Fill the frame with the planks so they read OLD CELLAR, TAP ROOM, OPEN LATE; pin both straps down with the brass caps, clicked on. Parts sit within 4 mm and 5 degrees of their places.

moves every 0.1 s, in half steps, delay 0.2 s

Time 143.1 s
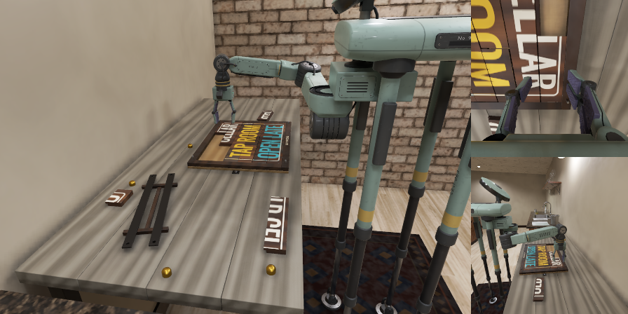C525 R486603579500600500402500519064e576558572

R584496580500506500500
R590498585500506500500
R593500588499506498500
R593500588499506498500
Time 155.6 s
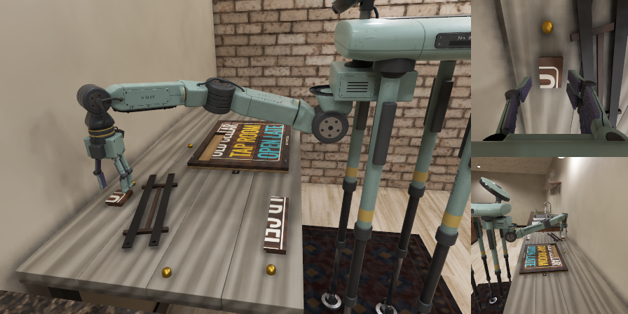C525 R411608438500600500598500482064e485558489

R500512500501498502500
R500504500
hold
R500500500500500500474
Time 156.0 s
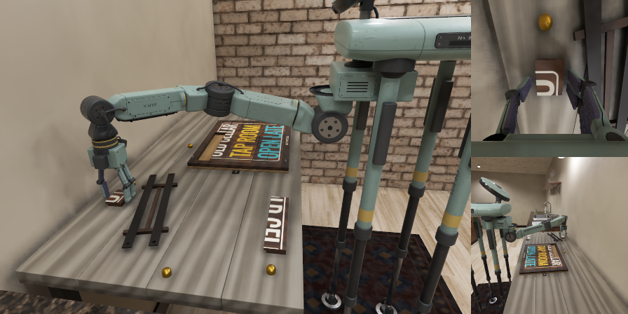C525 R411613438500600500598500483064e485560490

hold
hold
hold
hold
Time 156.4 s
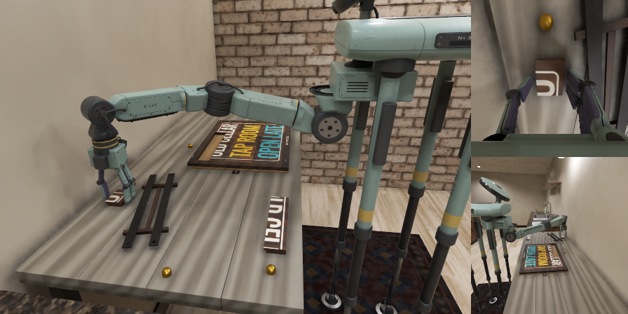C525 R411613438499600500598501483057e485560490

hold
hold
hold
hold
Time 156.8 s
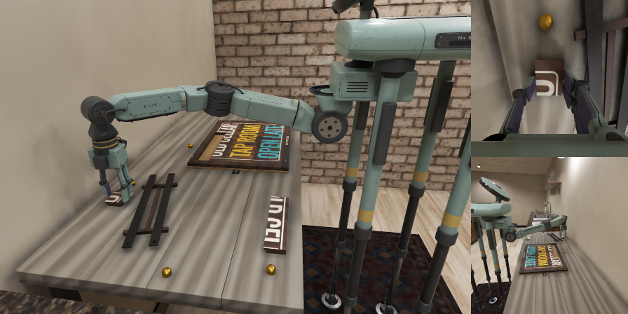C525 R411613438499600500598501483048e485560490

hold
R500480500
R501458502500498500500
R509444510500488500500
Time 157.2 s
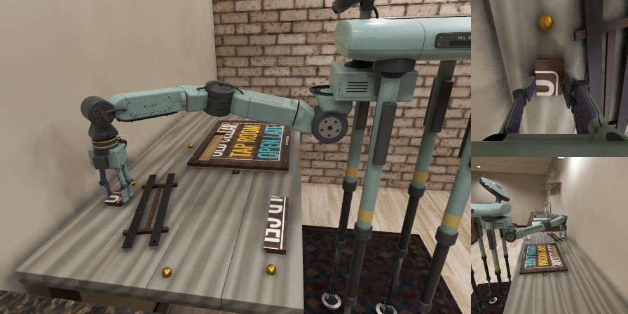C525 R411613438500600500598500483048e485560490

R519446519500472500500
R532458534499452498500
R541474544499438498500
R548488552501426497500
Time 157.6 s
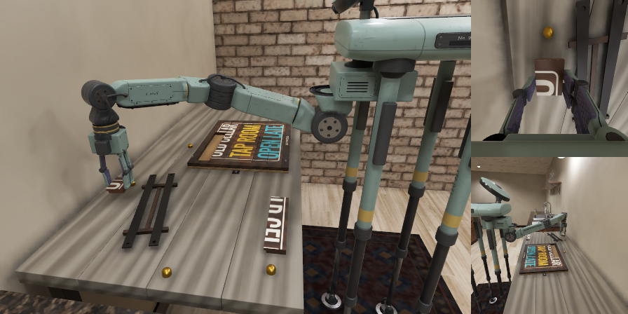C525 R414602441499600500600501496048e487555492

R553496554501420497500
R554500558499416498500
R555500560499414498500
R555500560499416498500
